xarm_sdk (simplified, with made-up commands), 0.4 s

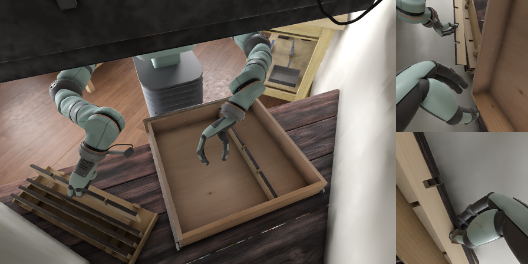R 649 -382 922, -14 -37 -92, 77 -63 13, 4, tips 13 31 104, 18 48 105, 3 48 105. L 710 -24 970, 61 -14 -78, 9 99 -11, 37, tips 12 -15 104, 18 -64 106, 4 -64 105. Base. Camera 997 -155 1452, -62 19 -76, 33 94 -3
right.set_servo_cartesian([649.0, -382.1, 921.6, 171.9, 21.9, 47.7])
right.set_gripper_position(41)
right.move_thumb(13.1, 31.2, 104.4)
right.move_index(17.7, 47.7, 105.1)
right.move_middle(3.4, 47.5, 105.4)
left.set_servo_cartesian([710.4, -23.7, 970.4, -171.9, 37.8, 179.9])
left.set_gripper_position(385)
left.move_thumb(12.3, -14.8, 104.4)
left.move_index(17.9, -63.8, 105.7)
left.move_middle(3.9, -64.1, 105.3)
base.move(0.0, 0.0, 0.0)

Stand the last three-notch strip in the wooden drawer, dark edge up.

right.set_servo_cartesian([649.1, -382.8, 929.8, 172.0, 22.1, 47.7])
right.set_gripper_position(0)
right.move_thumb(15.1, 51.2, 96.4)
right.move_index(17.3, 35.3, 100.1)
right.move_middle(4.3, 39.8, 101.8)
left.set_servo_cartesian([710.6, -23.7, 970.2, -171.9, 37.8, 179.9])
left.set_gripper_position(387)
left.move_thumb(12.4, -14.7, 104.5)
left.move_index(17.9, -63.9, 105.6)
left.move_middle(3.9, -64.2, 105.3)
base.move(-0.1, 0.1, 0.0)
